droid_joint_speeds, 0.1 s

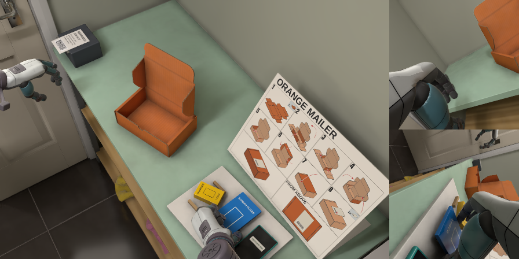R joints 23 60 -33 89 104 -33 -111, 662 -429 830, 66 -6 -75, 10 99 1, 50, tips 21 10 153, 21 106 155, 8 54 93. L joints 7 35 -17 122 -1 -60 41, 597 259 898, 34 3 -94, -94 -7 -34, 45, tips 21 -25 153, 30 -90 154, 6 -91 155. Torso joints 564. Base. Camera 259 -704 1932, 42 40 -81, 69 -73 0

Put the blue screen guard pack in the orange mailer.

[-0.01, 0.04, 0.01, 0.05, -0.01, 0.01, 0.05, 0.72, 0.000, 0.022, 0.000, 0.005, -0.025, 0.000, 0.000, 0.000, 0.000, 0.00, 0.00, 0.00, 0.00, 0.00, 0.00, 0.00, 0.62, 0.000, 0.000, 0.000, 0.000, 0.000, 0.000, 0.000, 0.000, 0.000, 0.000, 0.000, 0.000, 0.00]
